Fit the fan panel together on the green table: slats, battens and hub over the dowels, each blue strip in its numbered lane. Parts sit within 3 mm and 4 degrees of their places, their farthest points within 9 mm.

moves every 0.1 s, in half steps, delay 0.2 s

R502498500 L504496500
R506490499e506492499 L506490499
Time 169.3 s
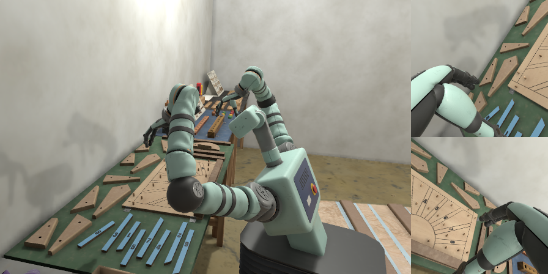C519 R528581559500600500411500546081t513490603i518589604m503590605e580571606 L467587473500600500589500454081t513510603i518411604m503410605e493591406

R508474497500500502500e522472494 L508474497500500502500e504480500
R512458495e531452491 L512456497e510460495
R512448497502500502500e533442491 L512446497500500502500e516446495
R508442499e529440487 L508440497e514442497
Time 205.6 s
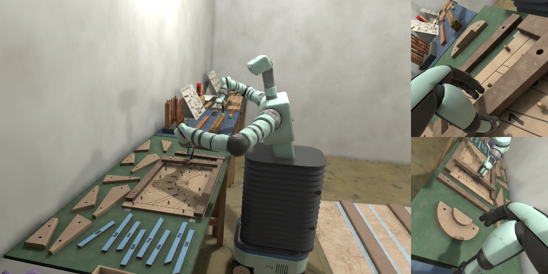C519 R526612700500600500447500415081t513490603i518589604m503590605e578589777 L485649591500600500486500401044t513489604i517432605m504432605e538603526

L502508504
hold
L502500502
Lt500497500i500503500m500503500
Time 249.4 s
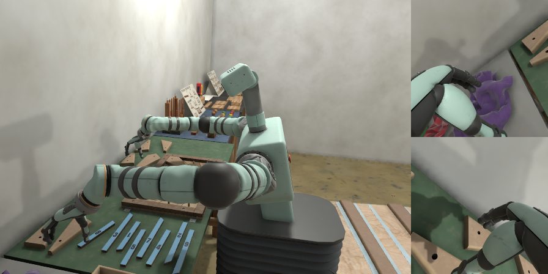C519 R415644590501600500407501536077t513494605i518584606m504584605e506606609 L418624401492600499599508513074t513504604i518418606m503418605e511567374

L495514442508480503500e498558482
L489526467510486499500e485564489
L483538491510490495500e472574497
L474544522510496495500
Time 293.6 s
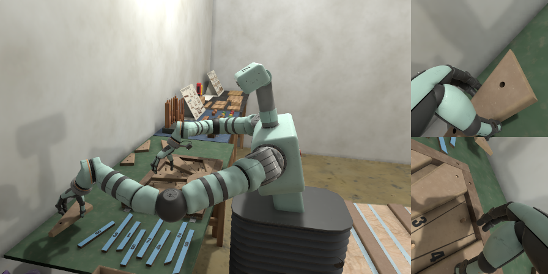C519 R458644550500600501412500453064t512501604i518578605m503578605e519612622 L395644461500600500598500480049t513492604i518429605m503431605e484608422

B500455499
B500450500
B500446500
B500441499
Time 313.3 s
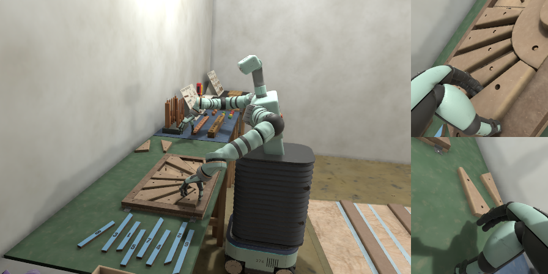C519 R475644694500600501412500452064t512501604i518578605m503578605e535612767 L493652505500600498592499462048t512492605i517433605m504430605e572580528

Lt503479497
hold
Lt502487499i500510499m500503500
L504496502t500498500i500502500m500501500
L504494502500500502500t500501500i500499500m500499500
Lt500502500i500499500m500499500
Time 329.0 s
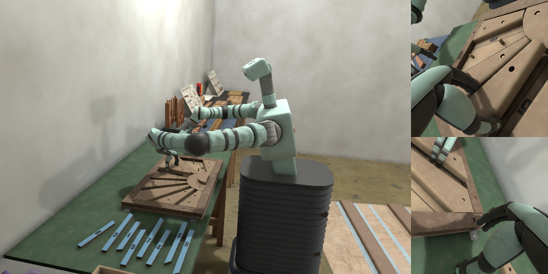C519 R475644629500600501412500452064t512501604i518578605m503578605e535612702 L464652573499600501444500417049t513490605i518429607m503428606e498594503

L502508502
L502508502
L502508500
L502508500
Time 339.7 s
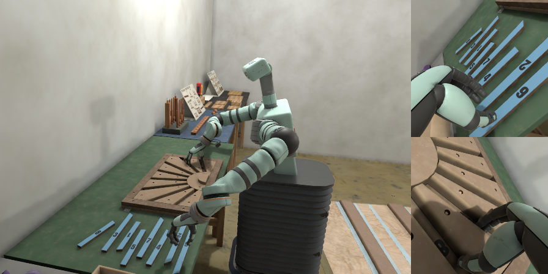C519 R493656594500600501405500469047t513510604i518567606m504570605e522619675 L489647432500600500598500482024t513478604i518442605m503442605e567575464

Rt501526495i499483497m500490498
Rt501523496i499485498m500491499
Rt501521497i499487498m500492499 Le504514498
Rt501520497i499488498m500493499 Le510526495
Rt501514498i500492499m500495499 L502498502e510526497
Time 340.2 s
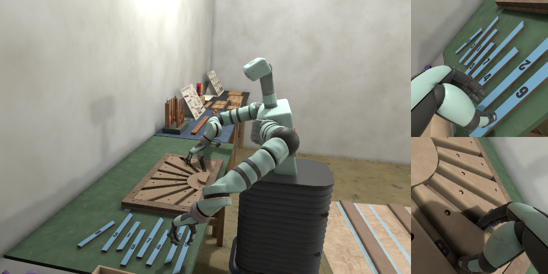C519 R493656594500600501405500469047t512509604i518567606m504570605e522619675 L490647432500600500598500482024t513478604i518442605m503442605e567575464

Rt500504500i500498500m500499500 L502508502e500520498
R502496502t500499500i500501500m500501500 L502518502e494516499
Rt500499500i500501500m500501500 L502520502e494516499
Rt500499500i500502500m500502500 L502522500e492518499
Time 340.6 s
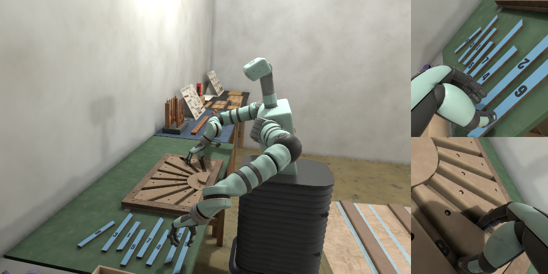C519 R493656594500600501405500469049t512508604i518568605m503571605e522619675 L490649432500600500598500482024t513478604i518442605m503442605e569580463

Rt500498500i500502500m500503500 L504522500e500536498
R502490502t500493500i500506500m500507500 L502524502e512578499
R503466506t500495500m500508500 L502524502e513582507
R502444518500504500500t500505500i500496500m500496500 L500520504t500496500i500504500m500504500e503552506
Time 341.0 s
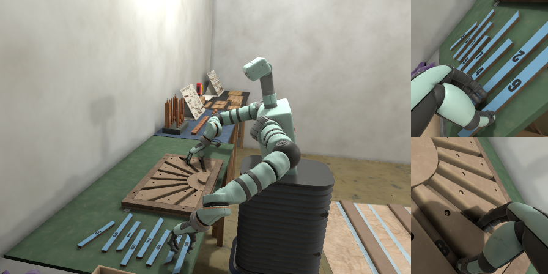C519 R493655594500600501405500469053t512506604i518571605m503573605e522619675 L490655431500600500598500481024t513478604i518442605m503442605e569586463

R499446554500518500500t500512500i500489500m500488500 Lt500495500i500505500m500505500e496522502
R498462589500528500500t500512500i500489500 Lt500495500i500506500m500505500
R497480605498532500500t500511500i500490500m500488500 Lt500498500i500503500m500502500
R497494605498534500500t500508500i500494500m500495500 L504498502t500496499i500503499
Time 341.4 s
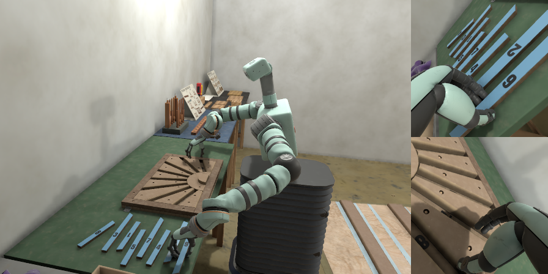C519 R492646602500600501403500477046t512510605i518567606m503569605e522613679 L489659432500600500598500482017t513475604i518446606m503446605e571598464

R498498589500528500500t500503500m500495500 Lt500490497i500506498m500502499
R500498566500522500500t500503500m500496500 L502494500t501487495i500508497m500503498
R501498536t501503499i500497499m500498499 L502482502t501488496
Rt500502500i500499500m500498500 L502466504t501488496i499509497m500505498
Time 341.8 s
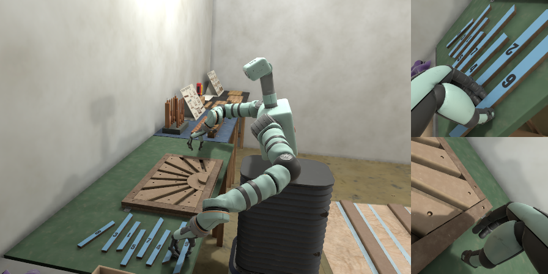C519 R492644624499600499400499501029t512518605i518559606m503561605e531608697 L489659432500600500598500482013t513473604i518448605m503447605e571598464

L501444508500502500500
Ri500501500 L498430522498508500500
L493432559498522500500
L488446591498536502500
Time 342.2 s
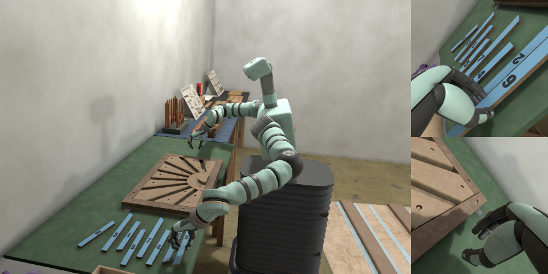C519 R492644625500600499400500502026t513520605i518558605m503559605e531608698 L489649434500600499598500479013t513473604i517448605m503448605e574592463

L486470608498542502500e502480500
L484488616498546500500
L485496620498548502500e478476498
L485498620498548502500
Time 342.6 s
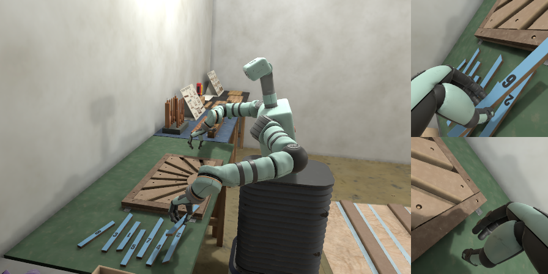C519 R492645625500600500400500502026t513520605i518558605m503559605e531608698 L486642453499600497589500455013t513473604i517448605m503448605e575589463

L485498620498548502500
R502496502 L485496620500548502500
L485496620500546504500
L484496618500546504500
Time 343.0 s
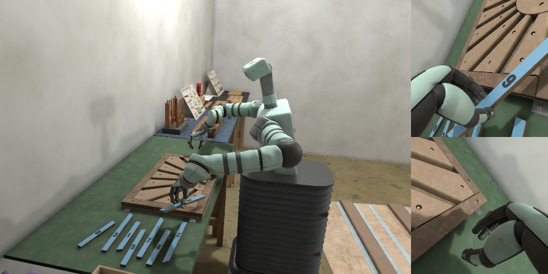C519 R492644625500600500400500502026t513520605i518558605m503559605e531608698 L482642479496600495567499426013t513473604i517448605m503448605e571585463

L484496616498546504500e425454511
L486496612500546504500e415446520
L487498604500542502500
L488498595500538502500
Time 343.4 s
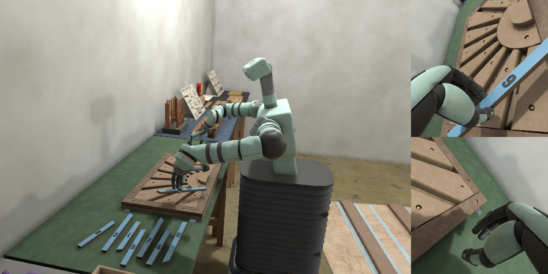C519 R492644625500600500400500502026t513520605i518558605m503559605e531608698 L478642504492600496538499407013t513473604i517448605m503448605e558578464

L488496589500534504500
L490496587502534504500
L490496589502536504500e423490537
L488496595500538504500
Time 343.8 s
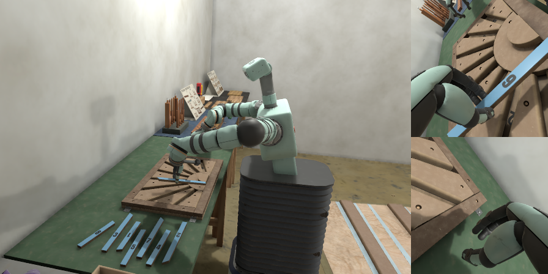C519 R492645625500600500400500502026t513520605i518558605m503559605e531608698 L475642525490599498510499400013t513473604i517448605m503448605e541571470

L485496604500540504500
L484496612502544504500
L486498616502546504500e412526566
Re500504498 L484496616502546504500e416544570
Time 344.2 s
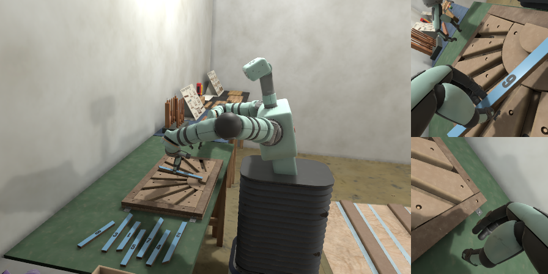C519 R492644625500600500400500502026t513520605i518558605m503559605e531608698 L472642547487599502479499402013t513473604i517448605m503448605e523568479

L484498614502546504500e421554577
L486502608503544506500e429566581
L490512589502534504500e446568571
L494518563502524502500e463558558
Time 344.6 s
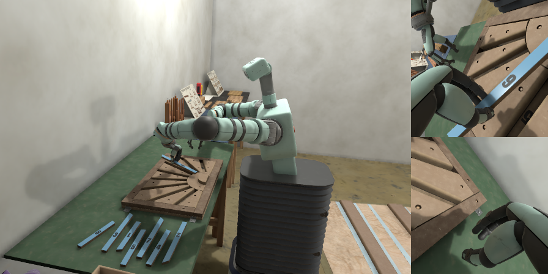C519 R492644625500600500400500502026t513520605i518558605m503559605e531608698 L468642573487599508446500416013t513473604i517448605m503448605e505576495

L497510530502512502500e481534532
L501500508
L502496500500500502500
hold
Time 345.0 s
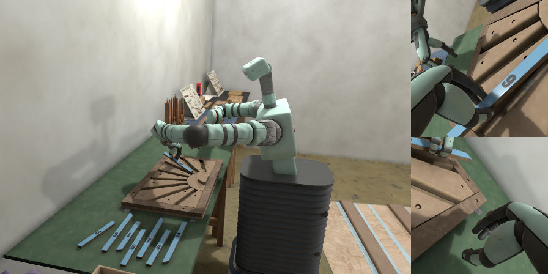C519 R492645625500600499400500502026t513520605i518558605m503559605e531608698 L466646585488599511433500425013t513473604i517448605m503448605e497587507

hold
L500496498498500498500
L498496496498502496500e495510510
L502500496e497520506
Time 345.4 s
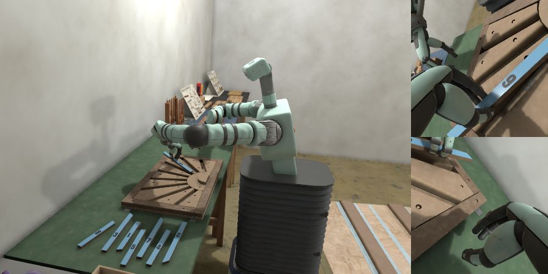C519 R492645625500600499400500502026t513520605i518558605m503559605e531608698 L466645584488599511433500425013t513473604i517448605m503448605e497587507

L504506496500500498500e498522502
L506512495
L508514495
L508516495
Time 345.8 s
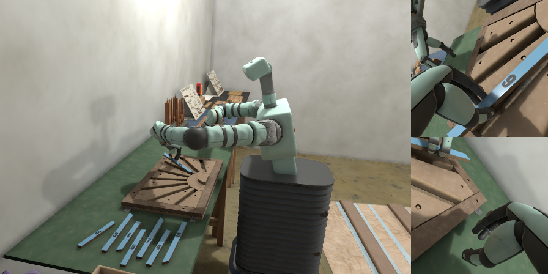C519 R492645625500600499400500502026t513520605i518558605m503559605e531608698 L466647583490599510433501426013t513473604i517448605m503448605e497590507

L508518495
L510512495
L508506495
L506502497
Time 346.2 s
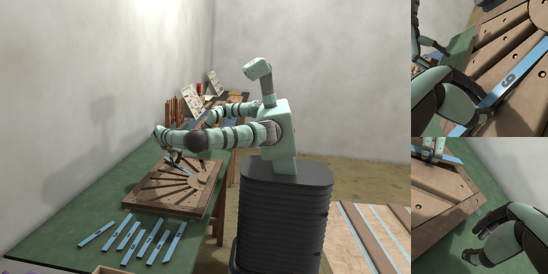C519 R492645625500600499400500502026t513520605i518558605m503559605e531608698 L467651582490599510433501426013t513473604i517448605m503448605e497592506

hold
hold
Lt501492498i500506498m501502499
Lt500498500i500502500m500501500
Lt500501500i500499500m500499500
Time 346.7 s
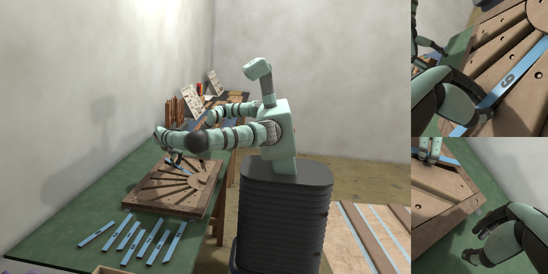C519 R492645625500600499400500502026t513520605i518558605m503559605e531608698 L468652582490599510433501426013t512473604i517448605m503448605e497593505

Lt500501500i500498500m500498500
Lt500501500i500497500m500498500
Lt500502500i500497500m500497500
Lt501503500i500496500
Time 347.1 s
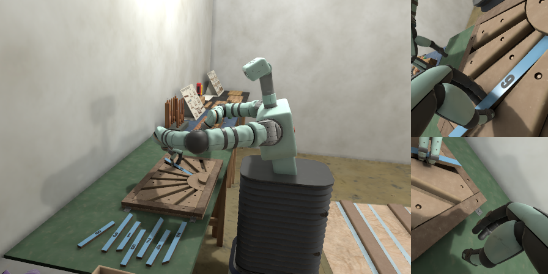C519 R492645625500600499400500502026t513520605i518558605m503559605e531608698 L468652582490599510433501426016t512475604i517447605m503446605e497593505

hold
Li500496501
Li500497501
Li500497501
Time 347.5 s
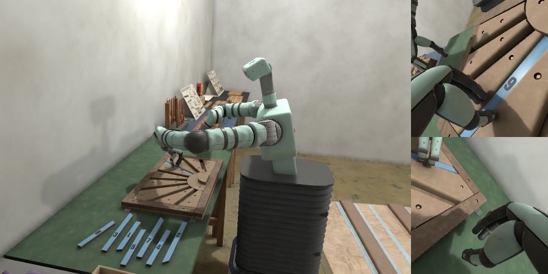C519 R492645625500600499400500502026t513520605i518558605m503559605e531608698 L468652582490599510433501426021t513477604i517445605m503444605e497593505

hold
Lt500499500e498522502
L504498502e502542500
Le504552502
L502498500e504554504
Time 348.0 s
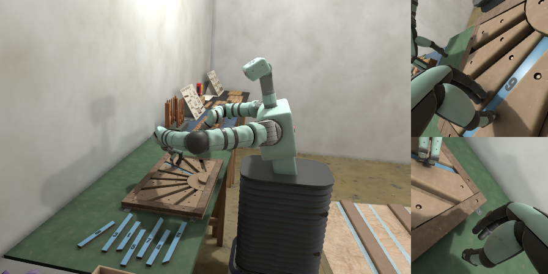C519 R492645625500600499400500502026t513520605i518558605m503559605e531608698 L468652582490599510433501426022t513478604i517443605m503444605e498594505

Le505556508
Le503544508
Li501500500
hold
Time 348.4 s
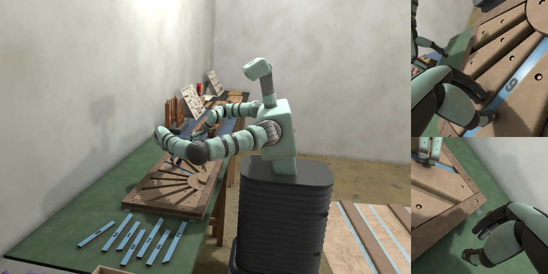C519 R492645625500600499400500502026t513520605i518558605m503559605e531608698 L468652582490599510433501426022t513477604i517442606m503443605e499605505

Li500501500
hold
L502496498
L503480484498494500500
L505458463498484500500t500501500m500499500
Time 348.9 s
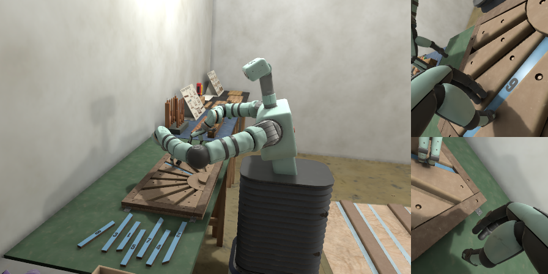C519 R492644625500600499400500502026t513520605i518558605m503559605e531608698 L468652582490599510433501426021t513477604i517443605m503443605e499608505

L510458431500470500500t500502500i501499500m500498500
L515472398500456498500t500503500
L516486384500450496500
L516494382498448496500i500499500
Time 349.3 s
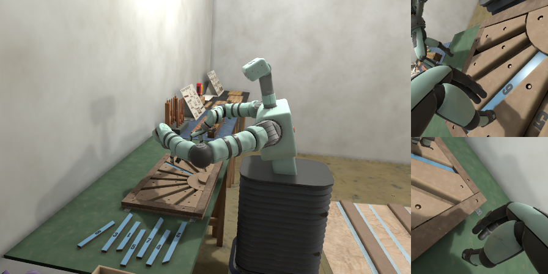C519 R492645625500600499400500502026t513520605i518558605m503559605e531608698 L469646573488599508443500418022t513478604i517443605m503443605e504603495

L514498382498448496500
L514498384500450496500
L514498390500452496500
L513496398500454496500
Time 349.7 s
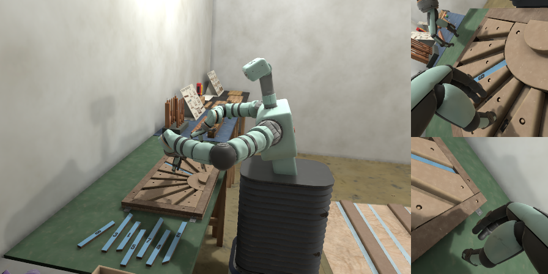C519 R492644625500600499400500502026t513520605i518558605m503559605e531608698 L472644547488599503480500402026t513480604i518442605m503442605e523593475

L511496403500458496500
L512498407500460496500
L513496402500458496500
L513496396500454496500
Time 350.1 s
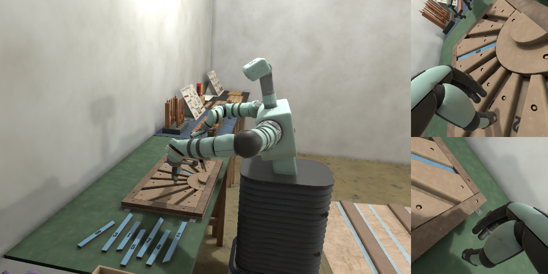C519 R492644625500600499400500502026t513520605i518558605m503559605e531608698 L474644523491600500515501401026t513480604i518442605m503442605e540577468

L514496390500452498500
L516496384500450498500
L516496382502448496500
L514496382504448496500
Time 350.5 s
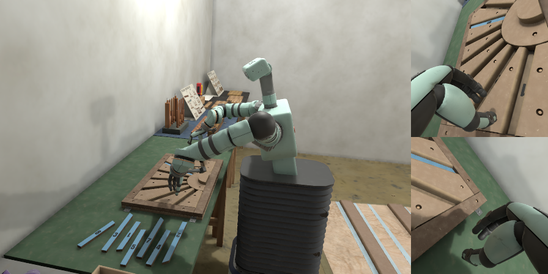C519 R492645625500600499400500502026t513520605i518558605m503559605e531608698 L476644500494600497548501412026t513480604i518441605m503442605e550564470

L514498382502448498500
L514498382502448498500
L514496382502448498500
L514498384502448498500
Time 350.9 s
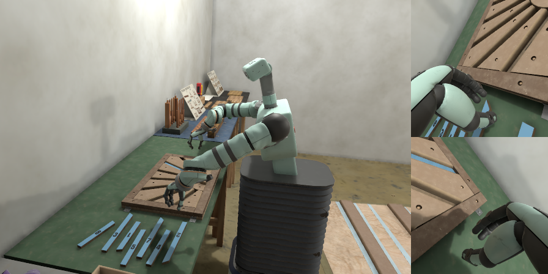C519 R492644625500600499400500502026t513520605i518558605m503559605e531608698 L479644472497600498579501438026t513480604i518441605m503442605e560565467

L511508403502456498500
L508516427500466498500
L502510458498480498500
L501500488498494500500
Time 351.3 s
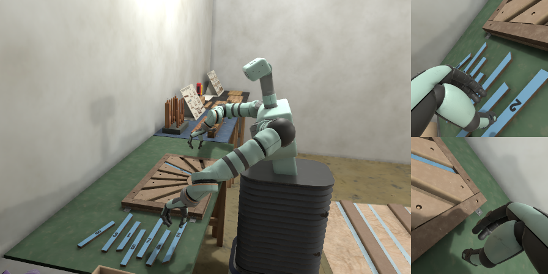C519 R492644625500600499400500502026t513520605i518558605m503559605e531608698 L482645447499600500596501472026t513480604i518441605m503442605e563569466

hold
L500496504
hold
R502498500
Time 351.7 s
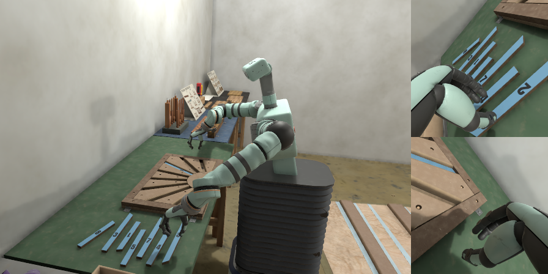C519 R492644625500600499400500502026t513520605i518558605m503559605e531608698 L482647442499600500598501481026t513480604i518441605m503442605e563570465

R498496476500504500500 L500506502
R493496444500510500500 L498518504500502500500
R486496415502514500500 L496524504
R483496395500514500500 L496524504500504498500
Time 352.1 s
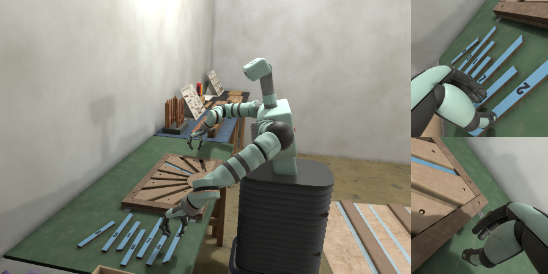C519 R491644621500600499400500505026t513520605i518558605m503559605e529608696 L482649442499600500598500481026t513480604i518441605m503442605e562571465

R482496387500516500500 L498524502
R484496389500516500500 L500526504
R487496405498514502500e482494391 L502522504
R489496425498512502500e492500414 L504516504t500499501i500502500m500501501
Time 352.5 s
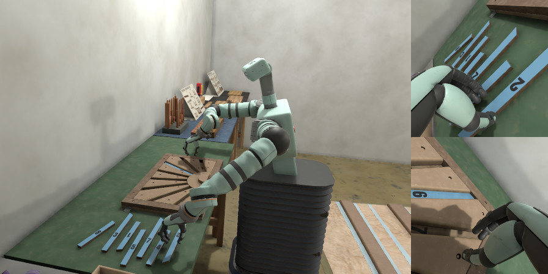C519 R486645595501600501402501518026t513520605i518558605m503559605e515603665 L481656442500600500598500479026t513480604i518441605m503442605e559576464

R496496456 Lt500496501i500506500m500504501
L502498504t500495500m500505500
Lt500494500i500506500m500506500
Lt500495499i500502499m500501499
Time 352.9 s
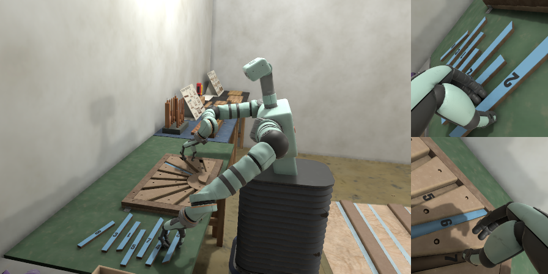C519 R484644584500600501403500523026t513520605i518558605m503559605e514602653 L481659442500600500598500478022t513478605i518445606m503444606e559577464

Lt501491498i500505498m500502499
Lt501486496i500508497m501504498
Lt501485496i500509498
hold
